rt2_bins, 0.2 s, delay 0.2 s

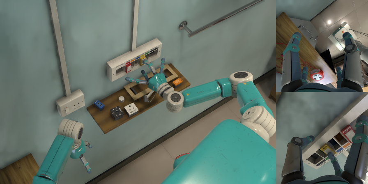R 560 -298 173, 98 -20 2, -2 0 100, 52, tips 0 -35 123, 96 0 109, 0 31 119, -96 0 109. L 473 175 111, 0 0 -100, 0 -100 0, 126, tips 0 73 123, 73 0 123, 0 -73 123, -73 0 123. Base. Camera -76 517 1431, 37 -45 -81, -73 -68 5

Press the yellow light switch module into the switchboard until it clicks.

0 128 128 128 128 128 128 128 128 128 128 128 128 128 128 130 128 128 128 128 128 128 128 128 128 128 0 128 128 128 128 128 128 128 128 128 128 128 128 128 128 128
